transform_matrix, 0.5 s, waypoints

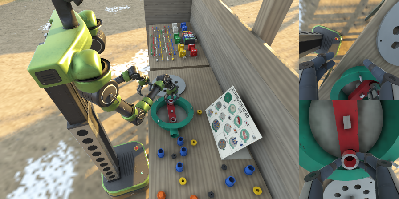R 521 96 923, -4 2 -100, -97 25 4, 32, tips 0 -24 144, 12 24 146, -12 25 146. L 341 221 971, 0 0 -100, 96 27 0, 70, tips 0 44 145, 12 -44 147, -12 -42 147. Base. Camera 182 -748 1888, 13 68 -72, 96 -26 -7
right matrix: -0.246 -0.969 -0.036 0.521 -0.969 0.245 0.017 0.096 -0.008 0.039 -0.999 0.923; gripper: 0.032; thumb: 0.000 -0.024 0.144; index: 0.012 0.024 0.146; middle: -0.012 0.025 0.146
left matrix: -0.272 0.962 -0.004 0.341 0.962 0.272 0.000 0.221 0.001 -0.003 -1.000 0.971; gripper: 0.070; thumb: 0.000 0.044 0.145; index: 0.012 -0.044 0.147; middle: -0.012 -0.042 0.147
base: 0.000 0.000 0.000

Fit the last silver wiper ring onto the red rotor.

right matrix: -0.246 -0.969 -0.036 0.520 -0.969 0.245 0.017 0.096 -0.008 0.039 -0.999 0.909; gripper: 0.017; thumb: 0.000 0.010 0.127; index: 0.012 -0.008 0.131; middle: -0.012 -0.009 0.130
left matrix: -0.272 0.962 -0.003 0.341 0.962 0.272 0.001 0.221 0.002 -0.002 -1.000 0.971; middle: -0.012 -0.044 0.146
